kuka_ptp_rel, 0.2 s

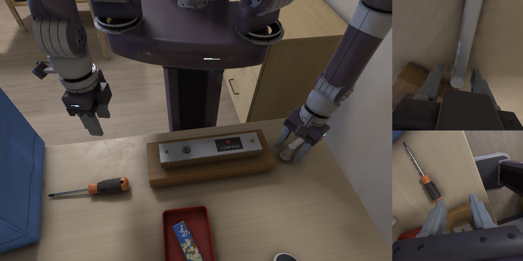R joints -2 15 22 126 0 18 -88, 337 -180 165, -1 0 -100, -100 0 1, 43. L joints 42 14 67 97 86 13 7, 274 313 29, 15 -17 -97, 70 71 -1, 54. Torso joints 851. Base. Camera 694 69 621, -62 -4 -79, -9 100 2

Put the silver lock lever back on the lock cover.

L: PTP_REL {A1 -0.05, A2 0.08, A3 -0.21, A4 0.15, A5 -0.11, A6 -0.01, A7 0.14}
L: GRIP(19.6)
